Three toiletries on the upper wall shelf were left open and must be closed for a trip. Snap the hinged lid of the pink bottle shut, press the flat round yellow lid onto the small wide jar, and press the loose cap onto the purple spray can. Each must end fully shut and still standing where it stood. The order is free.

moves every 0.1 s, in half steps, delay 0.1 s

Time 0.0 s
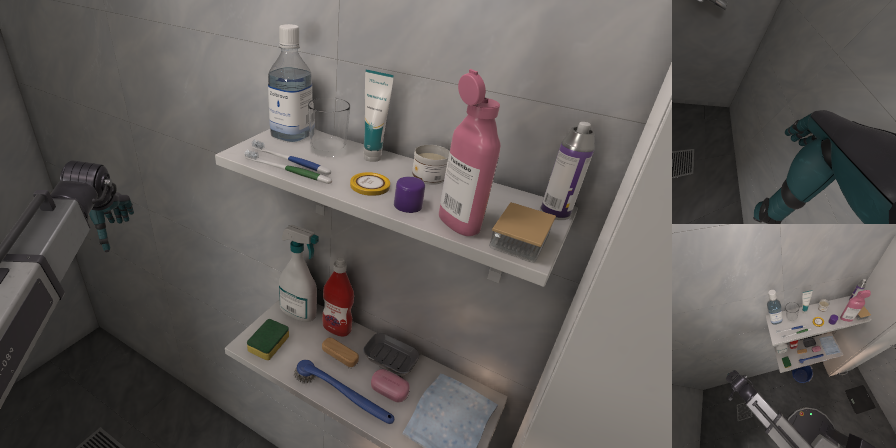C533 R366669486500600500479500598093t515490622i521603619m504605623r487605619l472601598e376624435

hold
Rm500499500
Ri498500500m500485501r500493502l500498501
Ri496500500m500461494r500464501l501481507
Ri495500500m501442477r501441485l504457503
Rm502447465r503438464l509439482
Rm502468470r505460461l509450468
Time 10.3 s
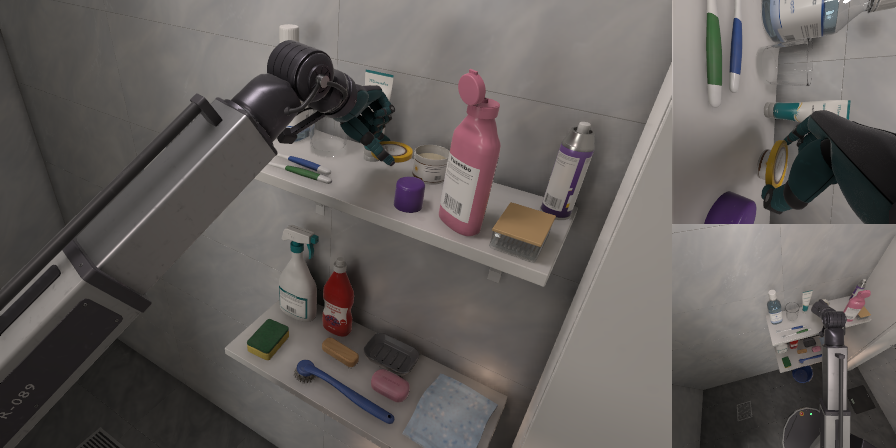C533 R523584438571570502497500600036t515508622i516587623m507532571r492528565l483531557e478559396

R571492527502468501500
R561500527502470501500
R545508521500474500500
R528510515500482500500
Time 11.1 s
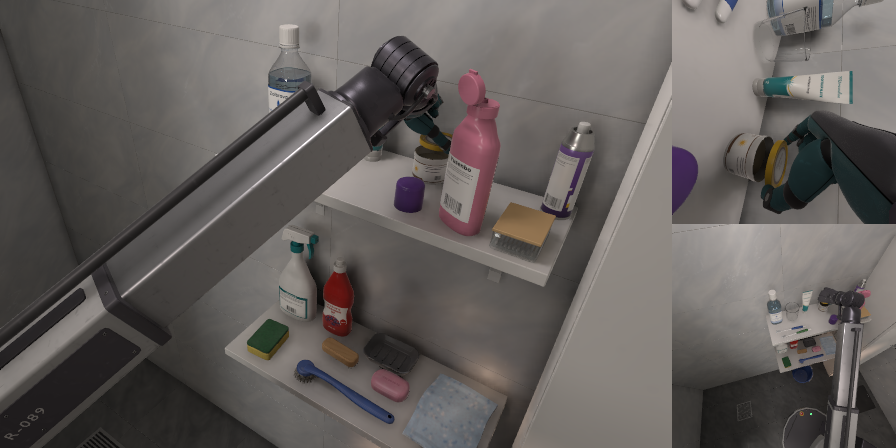C533 R541585445567571523467500595037t516508622i516587623m507532570r492528564l483531556e501559396

hold
R493502501504500497500
R487506495508500493500
R482508491510500489500
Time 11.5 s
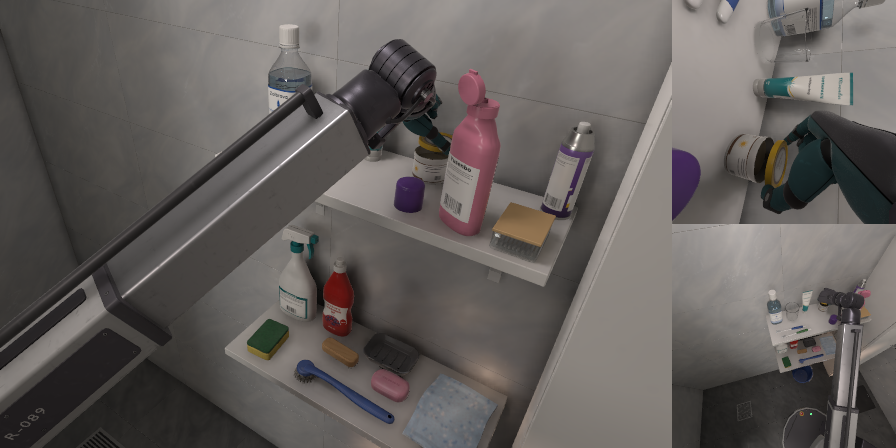C533 R540585445568569525467498594037t516508622i516587623m507532570r492528564l483531556e499561395

R482510491510500489500
R487510495508500493500
R493510501505500496500
R496508503502500496500
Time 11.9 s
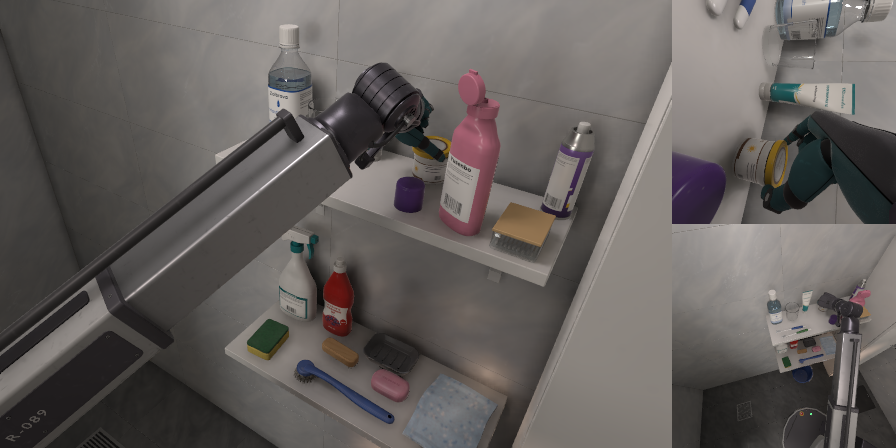C533 R538588443572563529467494594037t516508622i516587623m507532570r492528564l483531556e494567391

R496508503
R498506504
R500502504
R502500505
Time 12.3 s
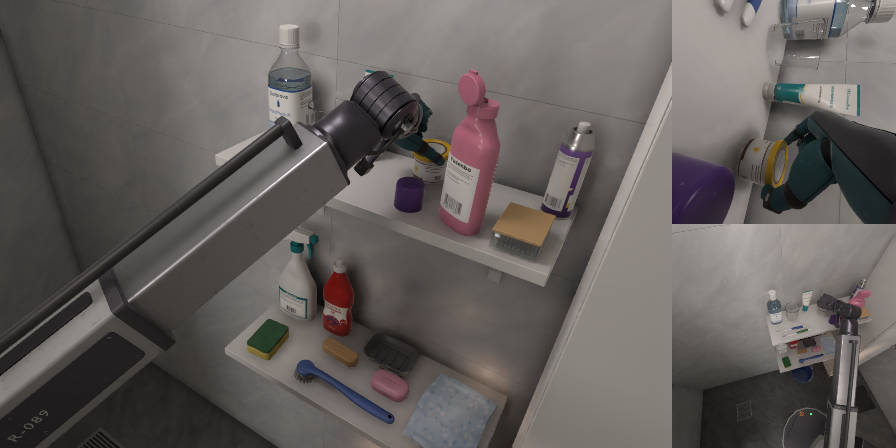C533 R538589444573562529467494594037t516508622i516587623m507532570r492528564l483531556e494568391

R501500507
R501500507498500504500
R500500504492500507500
R498502504489500508500
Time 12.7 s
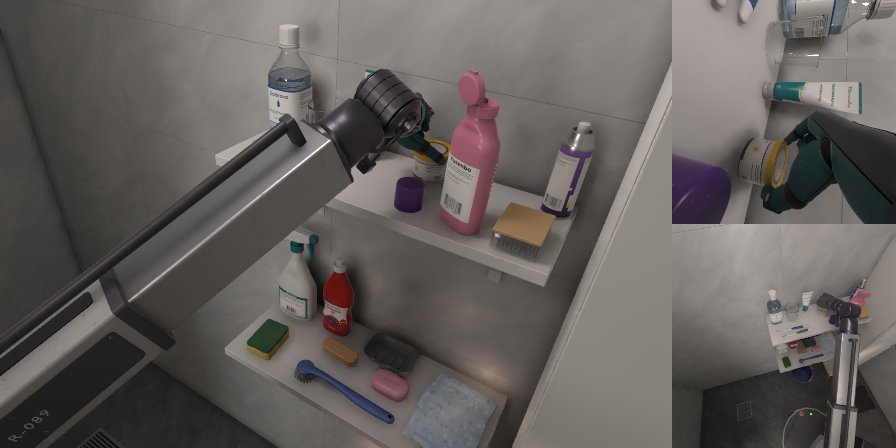C533 R539589444571565527467496594037t516508622i516587623m507532570r492528564l483531556e496567393

R498504504489500508500
R498504504492500507500
hold
hold
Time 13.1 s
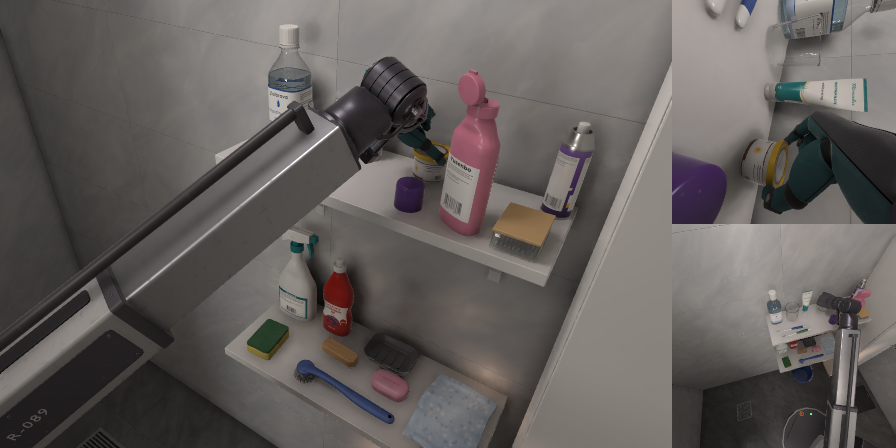C533 R538590444568570524467500594037t515508622i515587623m507532570r492528564l483531556e498564395

R501496503t502516499i501486501r500501499
R503486504t500505500i500495501r500500499
R506480505t499500500i499500500r500499500
R508478506t500499500i500501500r500499500
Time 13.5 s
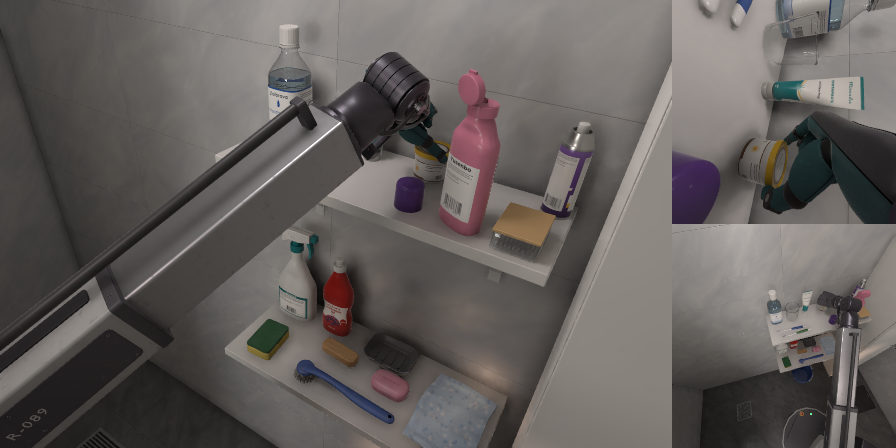C533 R539588445568570524467500594039t515506622i515587623m507532570r493528564l483531556e499562395

R504486505i500501500
R499494502t500499500i500501500
Rt500498500i500503500
Rt500508500i500493501m500504515r499504513l499501514
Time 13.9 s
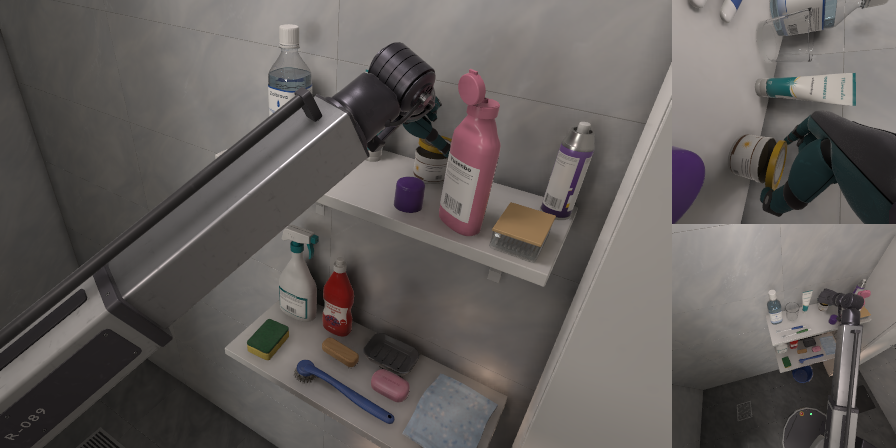C533 R540586445568570524467500594041t515505622i515589622m507532570r493528564l483531556e500560396

Rt501517499i501485501m500502512r499503509l500500510
Rt501523497i501478500m500501505r499502502l501500505
Rt500497500i500502500m499502506r499501505l500501505
Rt499492501i499506500
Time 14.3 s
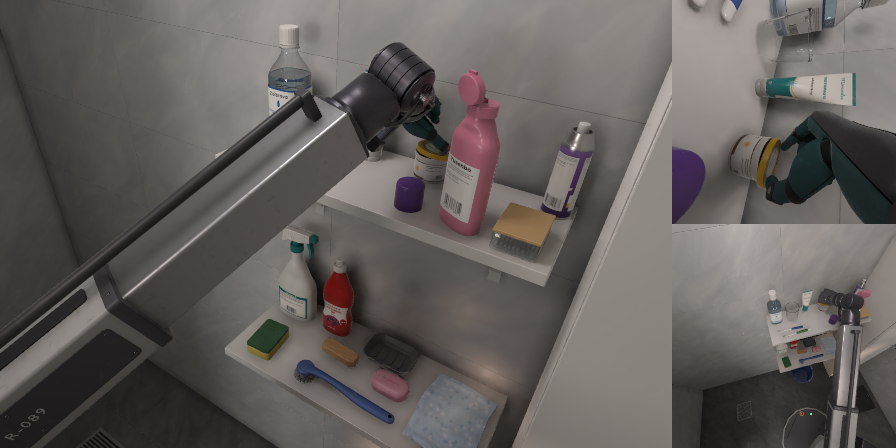C533 R540586445568570524467500594017t516522621i516573623m507534581r492530573l483531565e500560396

Rt499493501i499506500
Rt500504500i500498500r500501501
Rt500505500i500498500
Rt500504500i500497500
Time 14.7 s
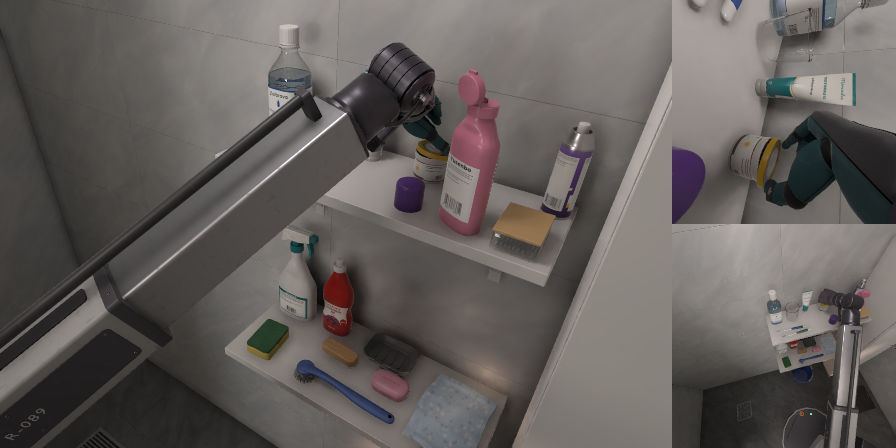C533 R540586445568570524467500594026t515517622i516579623m506536586r491531578l482532570e500561396

Rt500502500
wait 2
Rt500498500i500501500
Rt500505499i500494500m500500499r500499498l501500500
Rt500499500i500501500m500500501r500500499l500500501
Rt500502500i499499500
R496502503i499501500m500500501
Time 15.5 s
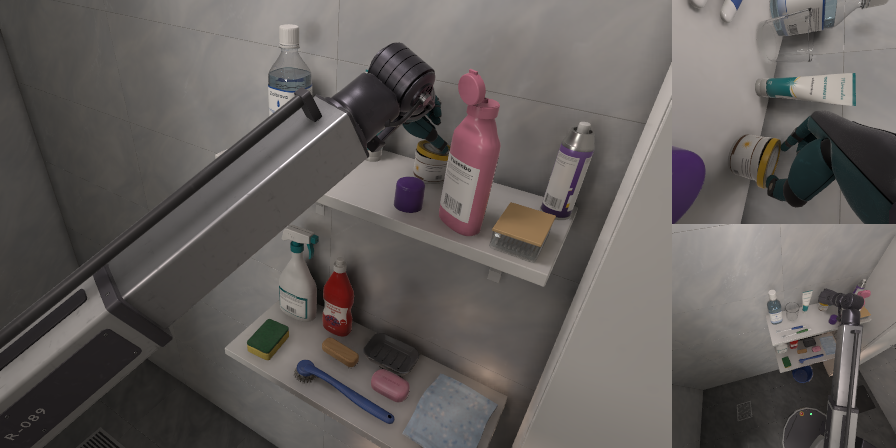C533 R540586445568570524467500594021t515520622i516575623m506536586r491531578l482532570e500561396

R496510503
R496514503
R498516504
R500520504i501498500
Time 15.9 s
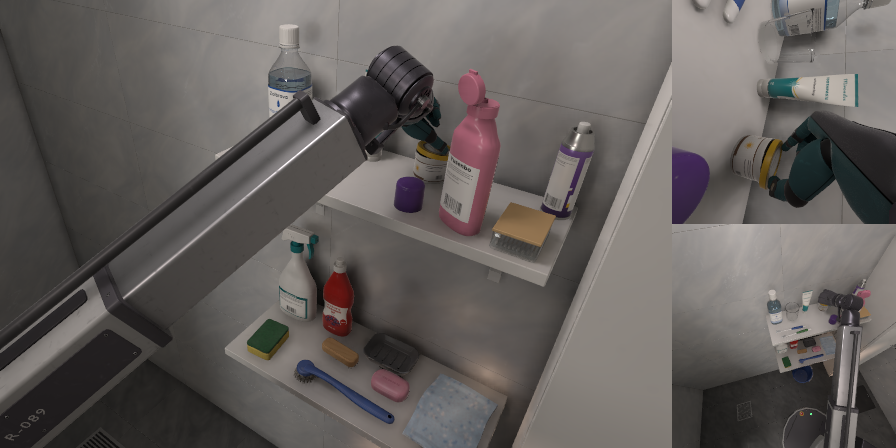C533 R540587445568569524468499595021t512520622i514576623m506536587r491532578l482532570e499562395

R500526504t505500500i502498499
R502528505
Rt507499500i502497499
Rt509499501i503495500
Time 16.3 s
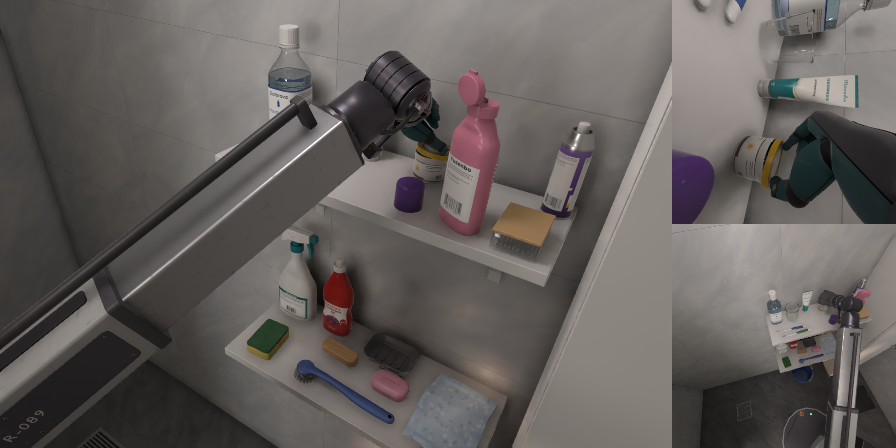C533 R540587445569568525468498595021t510521621i514578622m506536587r491532578l482532570e499563395

Rt510499501
Rt511499502i503494501
Rt512499502
Rt513499501i503494500
Rt514499501
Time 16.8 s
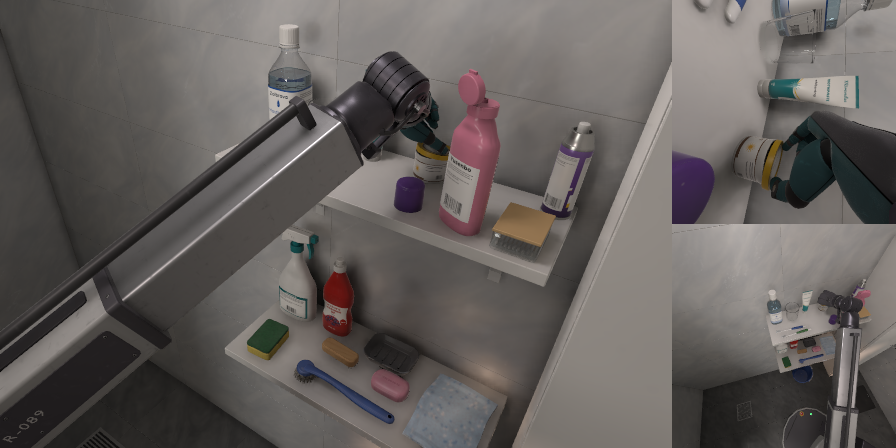C533 R540587445569568525468498595021t510520622i514577623m506536587r491532578l482532570e499563395

R504520505t516497501i504496500
R504512506490498502500
R502506505488498501500t517498501
R500502504491498500500t516498500i504497501
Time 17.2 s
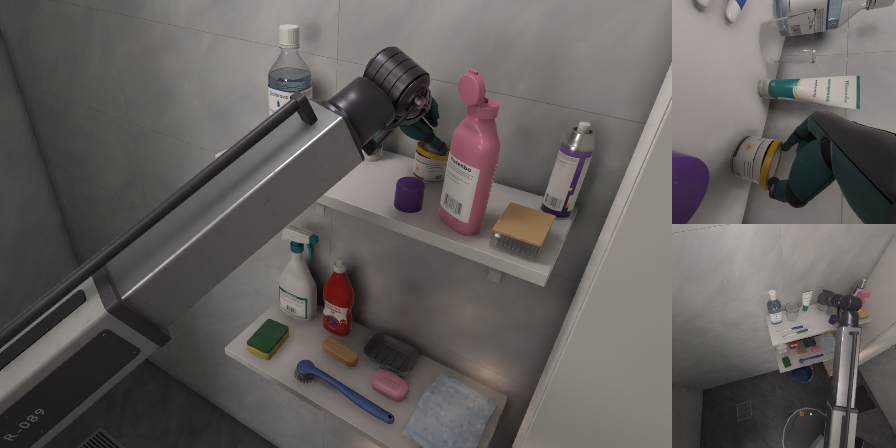C533 R540586445569569523467502594022t514518622i515575623m506536587r491532578l482532570e499561397

R498504504
R495506502497500501500
R493508501i501500500
R493510501t508501500
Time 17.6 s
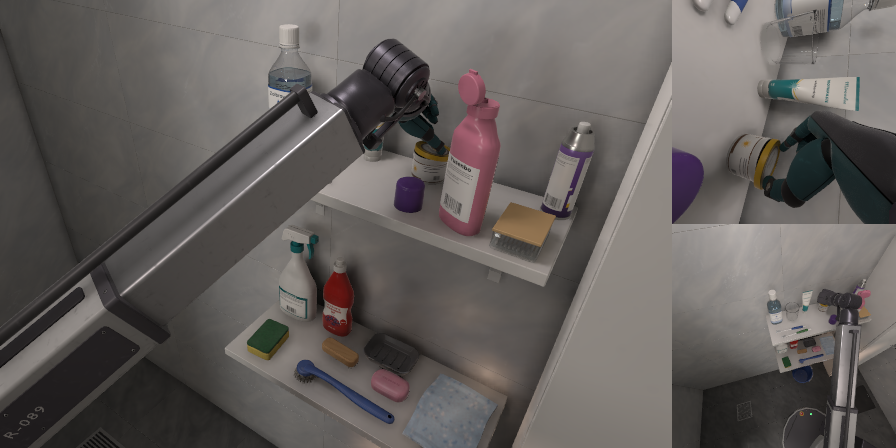C533 R539586445569569521467504594023t519517622i517573623m506536587r491532578l482532570e498560397

R493512501t507501500i500502500
R495514502i500502500
Rt506501500i500503500
Ri500503500
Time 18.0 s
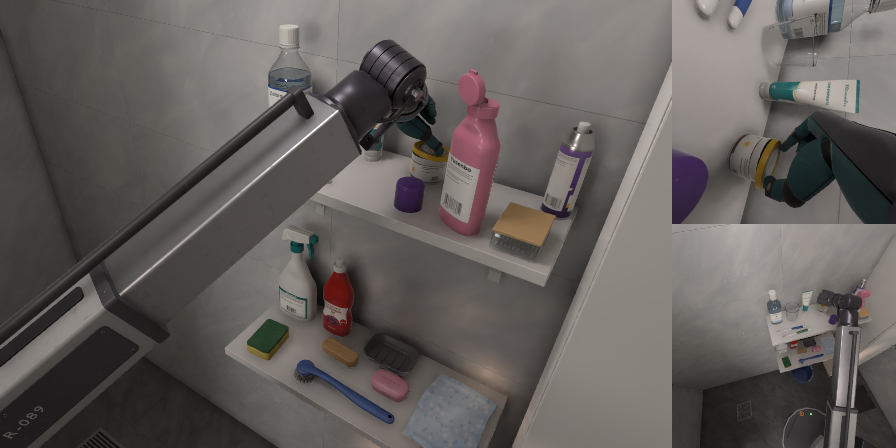C533 R538586445569569521467504594023t517518622i515574623m506536587r491532578l482532570e498560397

Rt506501500
Ri501504500
Rt506501500i501504500
R500506504t506500500i501506500
R499498506t505500500i501507500
R500492504500504504500t504498500i500509500
R504490502503512511500t503494500i500508500
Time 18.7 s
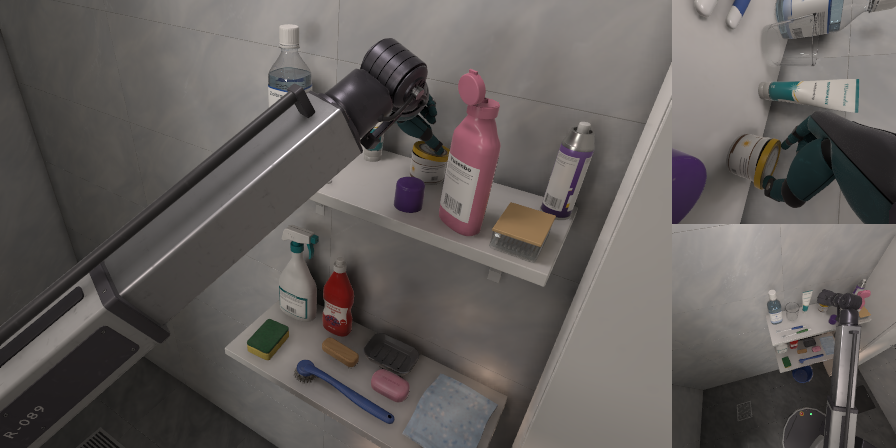C533 R539585445568570520468504595027t520517622i516581623m506536587r491532578l482532570e498559397

R504492500505512512500t498490500i499507500
R501496498502506505500t495489500i499507499
Rt494489500i499508499
Rt496489500i500509498
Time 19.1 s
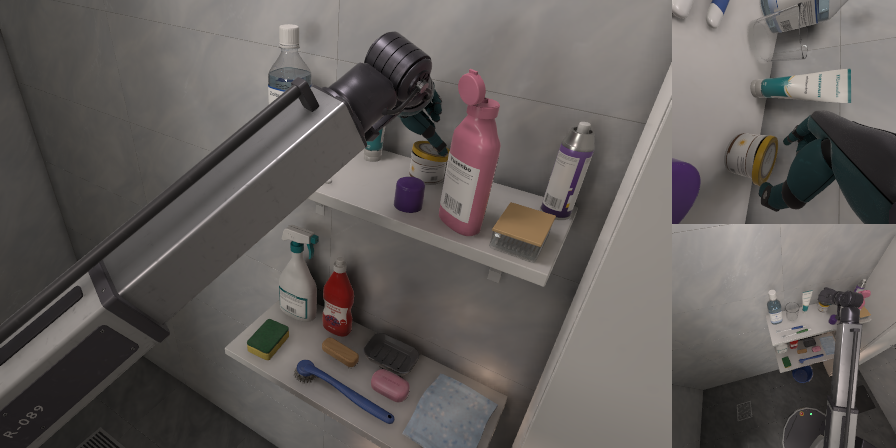C533 R540585444566573518473500596040t518507622i515589622m506536587r491532578l482532570e499558397

hold
Ri500504499
hold
R498504504
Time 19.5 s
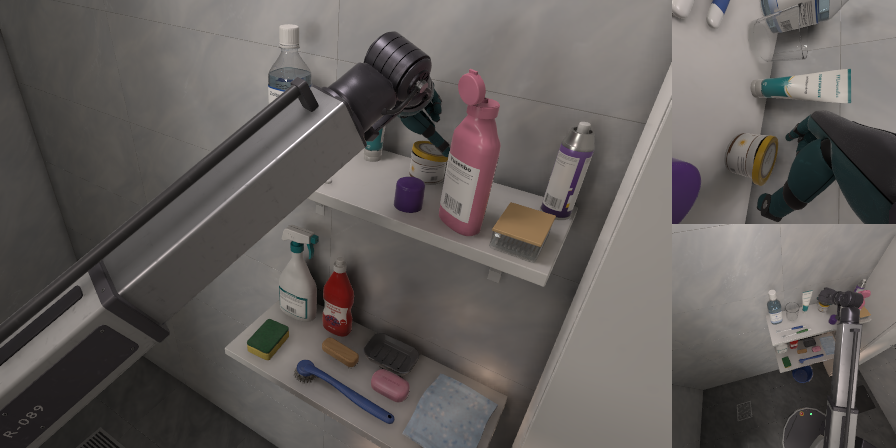C533 R540585444566573518473500596053t515498622i515596621m506536587r491532578l482532570e499558397

R498512504
R498518504
R498520504
R498516504
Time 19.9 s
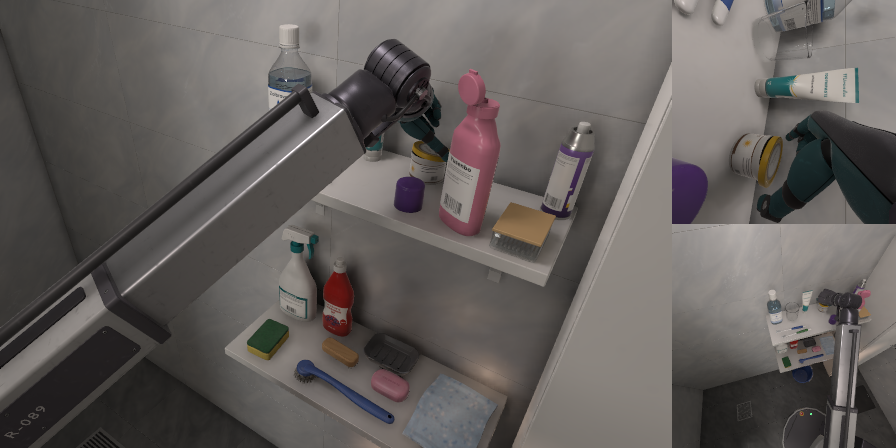C533 R540588445566573518473500596054t515497622i515597621m506536587r491532578l482532570e499561397

hold
R496500503
Rt500501500i500498501
Rt500504500i500495501
Rt500508500i500492502
Rt500510500i500490502
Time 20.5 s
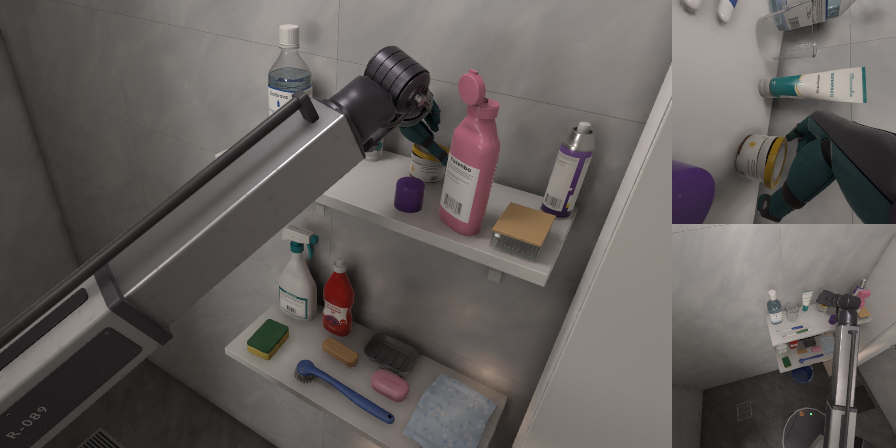C533 R540589445566573518473500596050t515499622i515593621m506536587r491532578l482532570e499562397

Rt500511499i500491501
Rt500502500i500498500
Rt500509500i500491501m501499497r500499497l501500498
Rt501516500i501483501m501498496r500499496l502499496
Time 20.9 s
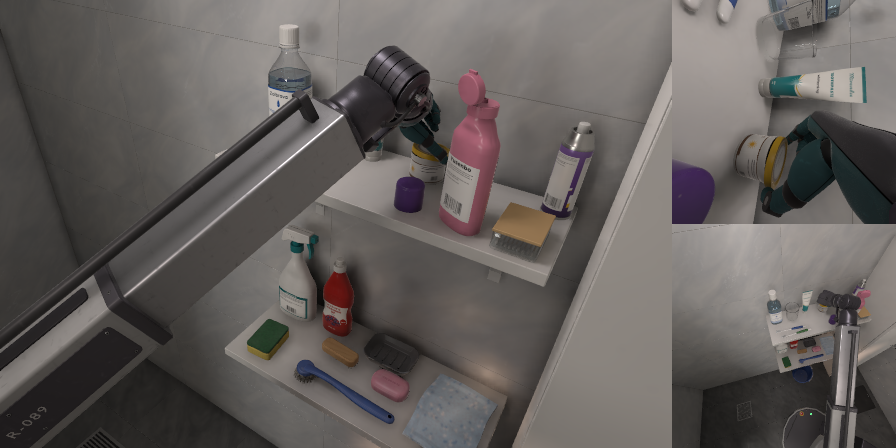C533 R540589445566573518473500596043t515505622i515589622m506536587r491532578l482532570e499562397

Rt501519499i501481501m500498496r500499496
Rt501521498i501479500m500498496r500499496l502500496
Rm500498496r500499496l502500496
Rm500498496r500499496
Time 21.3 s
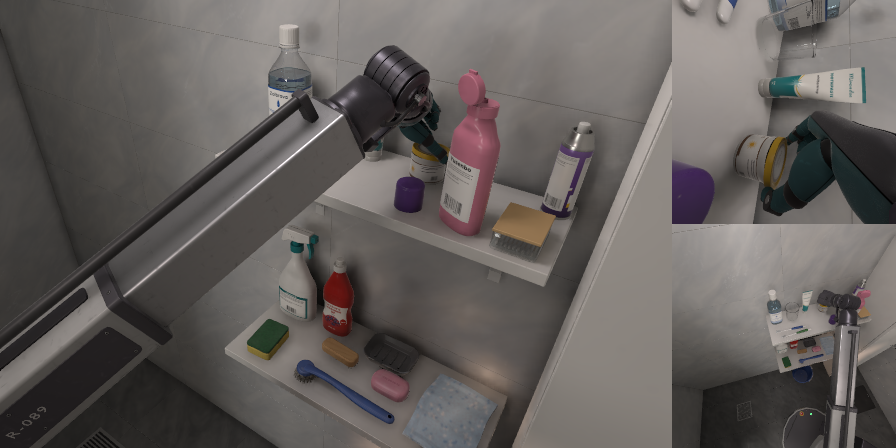C533 R540589445566573518473500596040t515506622i515587623m506534583r492531574l483531566e499562397

Rm500499496r500499496l501499496
Rm500499496r500499496l500499496
R497494501m500499496r500499496
R496486503501500498500m500499496r500499496l500500498
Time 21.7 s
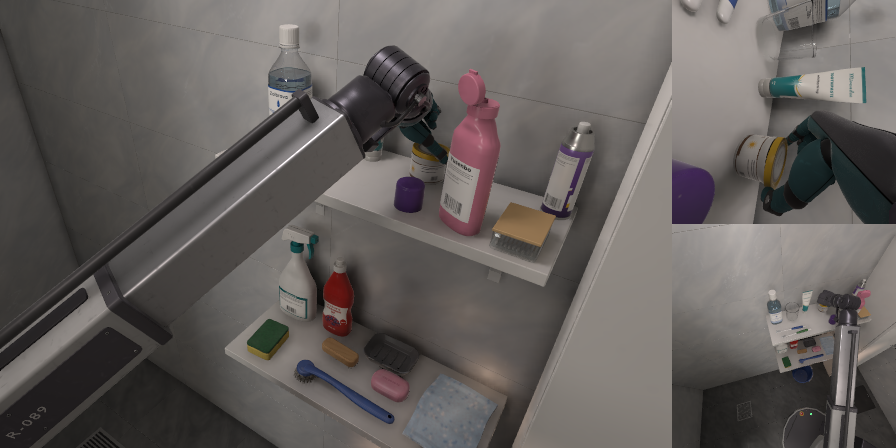C533 R540589445566573518473500596039t515506622i515587622m507532577r492529570l483530560e499561397

R494484504502500487500m500499496r500500496l501501498
R489488503505500478500t501517497i502482498r500500496
R489492503505500482500t500505499i500497500m500500497r500500496l501501499
Rt500486502i499517501m500504510r500501508l499501510
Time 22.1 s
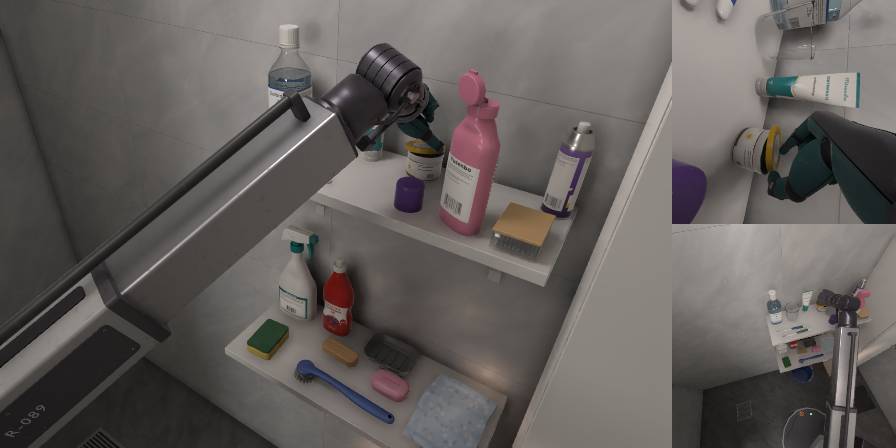C533 R539586445572567519473501596007t516526620i516566622m507531573r492529566l483531558e495562396

R499500502
hold
Rr499501503
Rt500497500i500502500m500501503r499501503l500501502
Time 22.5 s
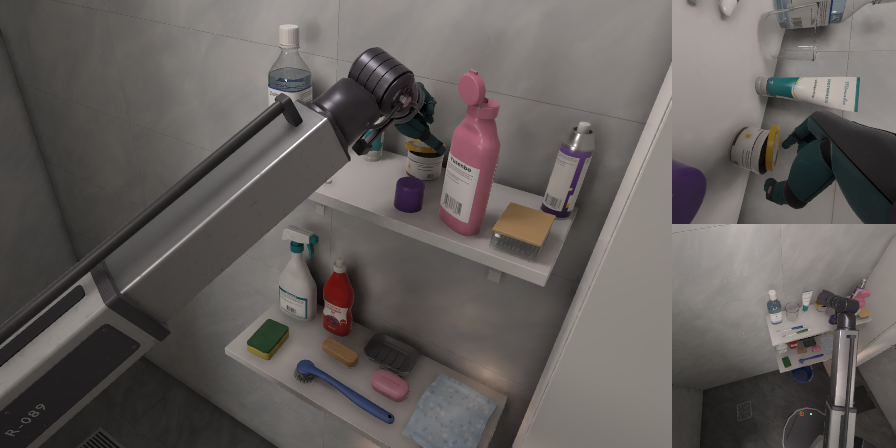C533 R539585445574564520473501596030t515514622i515582623m507535583r492530575l482531567e494562396

R492502512t500494500i500505500m500501503l500501502
R487506525t500491500i500508499r500501502l500501502
R488506523t500489499i500510498m500501502r500501501l500501502
Rt500489500i500511498
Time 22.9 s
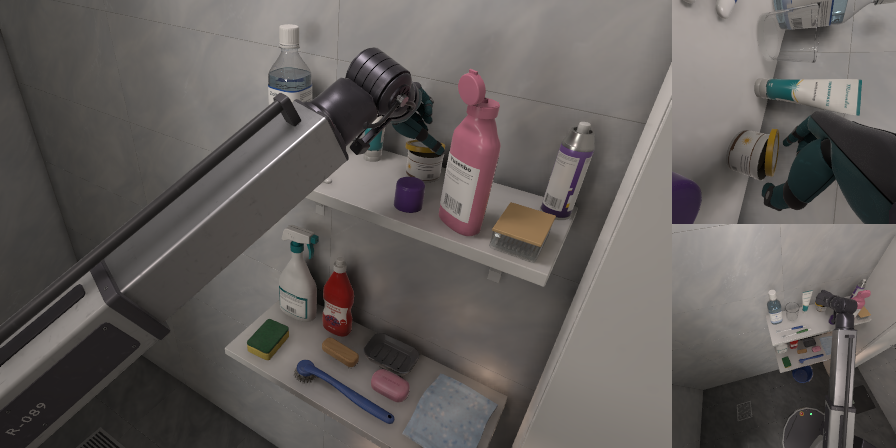C533 R538586448574565520474501596040t515507622i515588622m507536585r491531577l482532569e493563399

R496498503t499492500
Rl500500501
Rt500498500
hold
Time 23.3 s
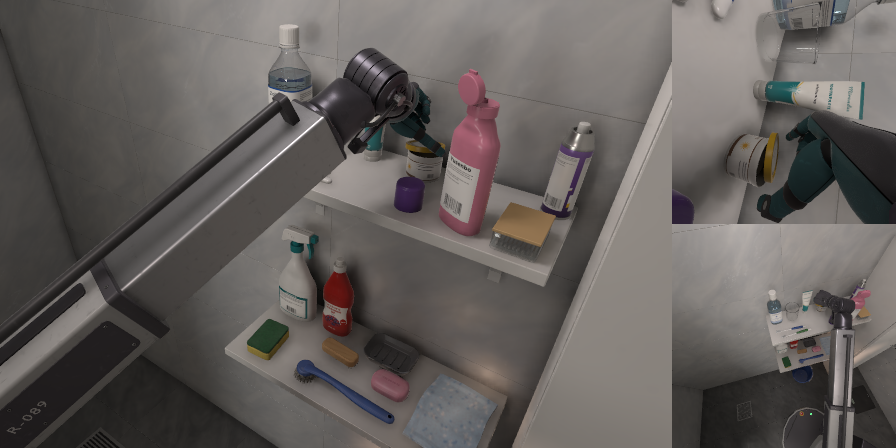C533 R538586448574564520474501596055t515497622i515597620m507536586r491532578l481532570e493563399

hold
R498506504
R499516502
R496520503
R496518503
R497514501
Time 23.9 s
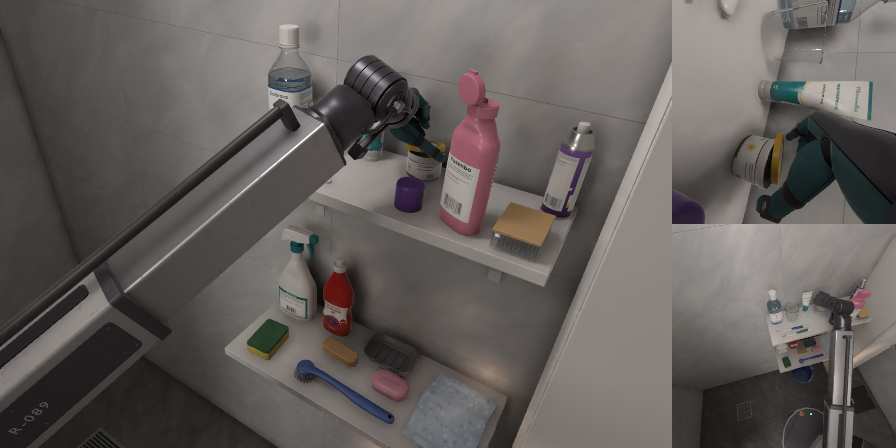C533 R538590448574564520474500596055t515497622i515597620m507536586r491532578l481532570e492567399

R498506499
R499502493
R500500487
R501500485
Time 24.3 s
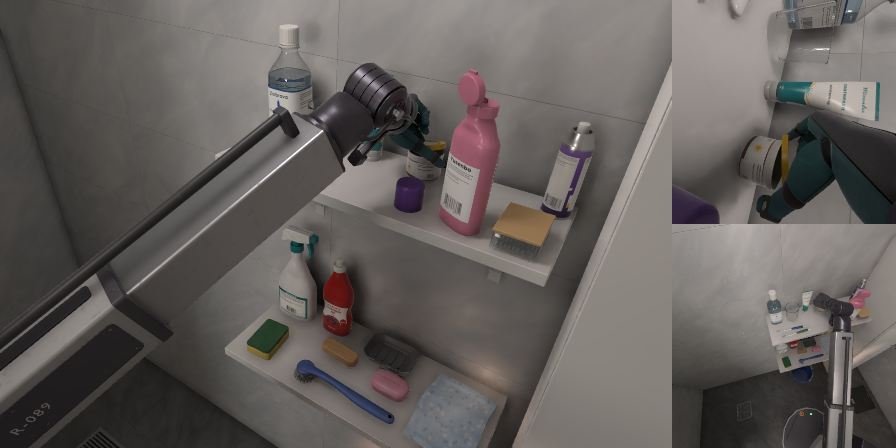C533 R538591447574564520473500596055t515497622i515598620m507536586r491532578l481532570e493568397

R501500485
R500500491
hold
hold
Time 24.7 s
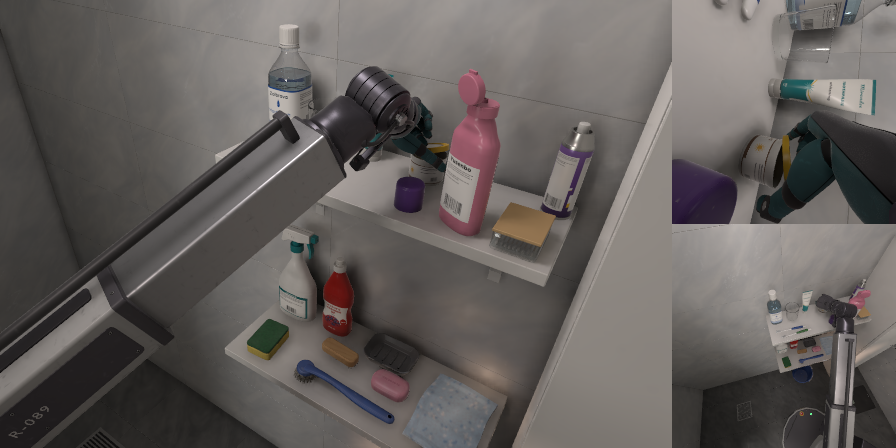C533 R538591444574564520473500596055t515497622i515598620m507536586r491532578l481532570e493568395

hold
R497500505
R496500507
R495498509
R495494509
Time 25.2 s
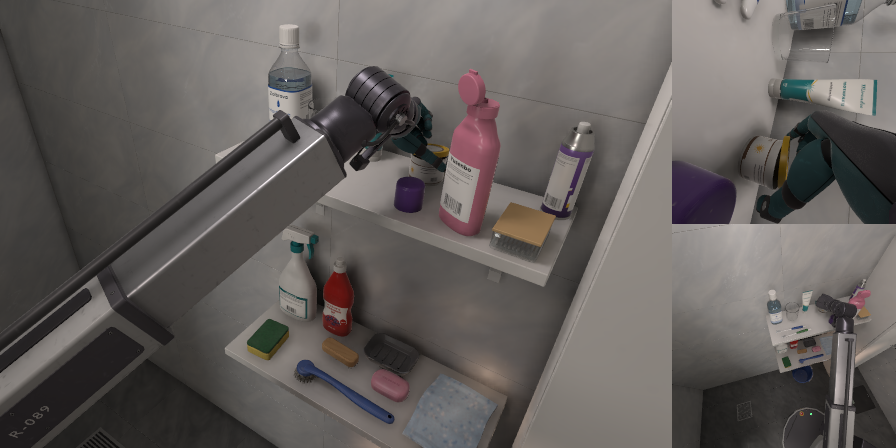C533 R538591445574564520473501596055t515497622i515598620m507536586r491532578l481532570e493568396

R495490506
R497480501
R499470497
R498478499
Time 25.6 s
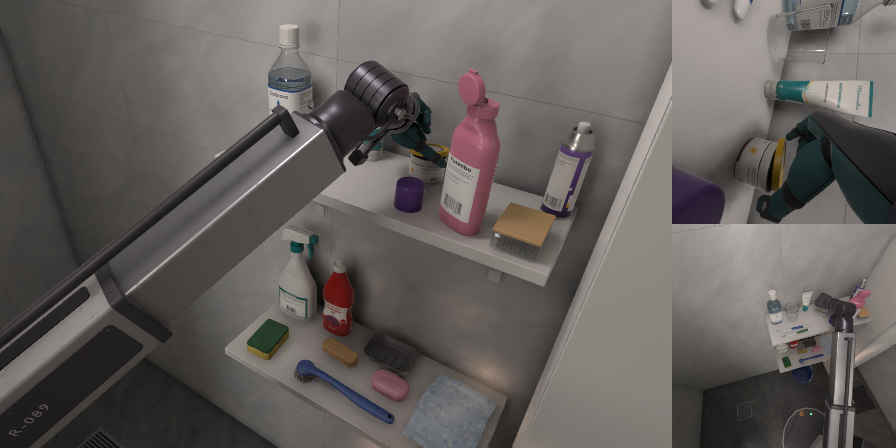C533 R538589445574565520473501596055t515497622i515598620m507536586r491532578l481532570e493566396

R497492501
hold
hold
R498502504492498498500
R499506506482496495500
